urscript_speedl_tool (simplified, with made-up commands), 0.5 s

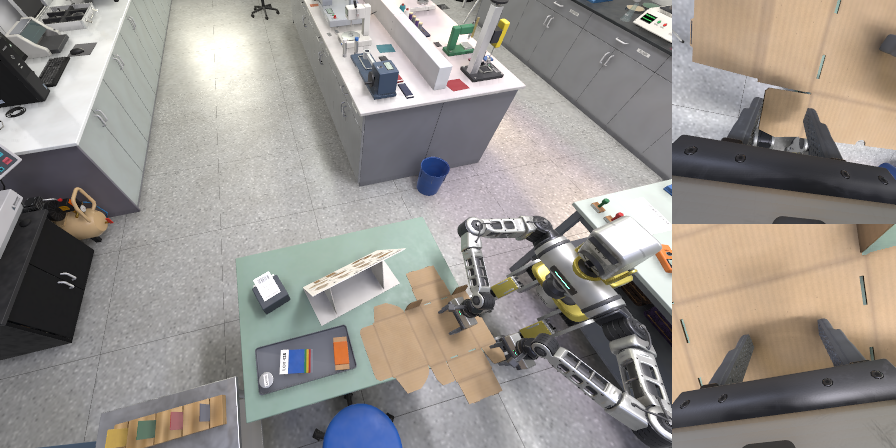R 450 1224 321, -37 92 -12, -30 0 95, 80. L 608 1196 189, -28 96 3, -30 -11 95, 51. Base. Camera 1241, -1 83 55, 100 1 0

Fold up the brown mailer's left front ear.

right: speedl(in_tool([0.000, 0.000, 0.000, 0.00, 0.00, 0.00]), a=5)
right: rq_move(70)
left: speedl(in_tool([0.014, -0.004, -0.047, -0.18, 0.00, -0.05]), a=5)
left: rq_move(140)
set_base([0.000, 0.000, 0.000])
